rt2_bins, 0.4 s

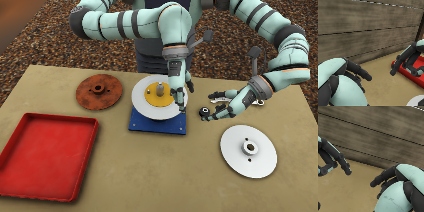R 605 81 235, 13 43 -89, 95 -31 -1, 44, tips 13 1 104, 13 78 105, 5 36 62. L 622 139 232, -23 -72 -65, -95 30 0, 44, tips 13 -1 104, 13 -78 105, 5 -36 62. Base. Camera 905 14 638, -56 -2 -83, -7 100 3

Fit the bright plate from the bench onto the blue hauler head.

0 140 154 128 119 130 122 115 128 128 128 128 128 128 128 128 128 141 153 128 120 130 121 115 128 128 128 128 128 128 128 128 128 128 128 128
